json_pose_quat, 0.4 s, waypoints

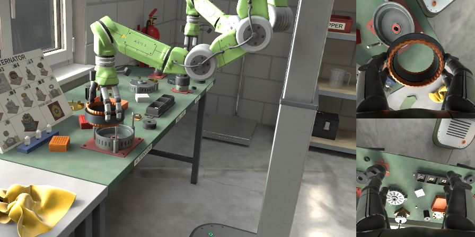R 400 -416 243, 0 0 -100, -23 97 0, 126, tips 18 -74 147, 18 74 147, -18 74 147, -18 -74 147. L 473 260 167, 0 1 -100, -79 62 1, 115, tips 19 66 148, 18 -65 148, -18 -65 147, -18 66 147. Base. Camera -112 1328 614, 28 -89 -36, -94 -32 8
{"right": {"position": [0.400, -0.416, 0.243], "rotation": [0.001, -0.114, 0.993, -0.001], "gripper": 0.126, "thumb": [0.018, -0.074, 0.147], "index": [0.018, 0.074, 0.147], "middle": [-0.018, 0.074, 0.147], "ring": [-0.018, -0.074, 0.147]}, "left": {"position": [0.473, 0.260, 0.167], "rotation": [0.000, 0.439, -0.899, -0.003], "gripper": 0.115, "thumb": [0.019, 0.066, 0.148], "index": [0.018, -0.065, 0.148], "middle": [-0.018, -0.065, 0.147], "ring": [-0.018, 0.066, 0.147]}, "base": [0.000, 0.000, 0.000]}

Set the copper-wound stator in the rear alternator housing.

{"right": {"position": [0.399, -0.416, 0.243], "rotation": [0.001, -0.114, 0.993, 0.001]}, "left": {"position": [0.486, 0.159, 0.162], "rotation": [-0.001, 0.503, -0.864, 0.000], "gripper": 0.101, "thumb": [0.019, 0.028, 0.149], "index": [0.018, -0.009, 0.145], "middle": [-0.018, -0.009, 0.145], "ring": [-0.018, 0.010, 0.144]}}
